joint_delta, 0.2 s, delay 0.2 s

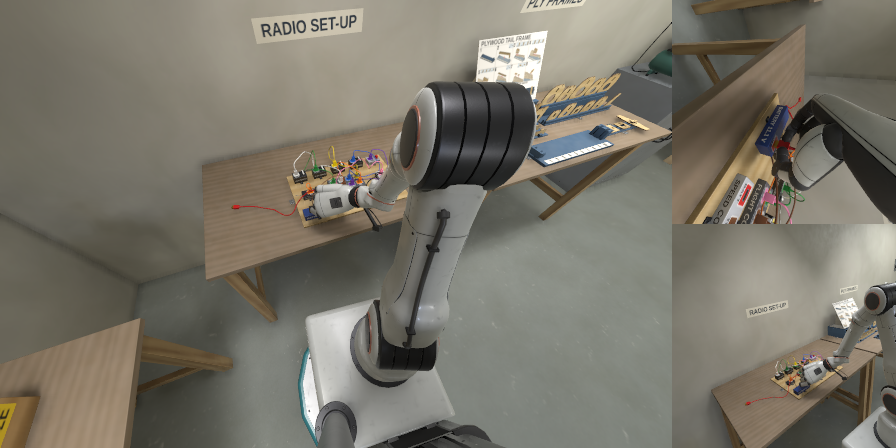R joints 16 14 136 -69 -57 -15, 586 36 54, 77 2 -63, -6 100 -5, 1, tips 26 51 154, 26 82 156, 9 64 89, -15 61 80, -32 59 73. Torso joints 508. Base. Camera 11 138 715, 57 -14 -81, -25 -97 0

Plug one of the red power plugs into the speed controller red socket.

R495499513540504464499t502521490i505478486m500500500r500499500l501500501 B500500500
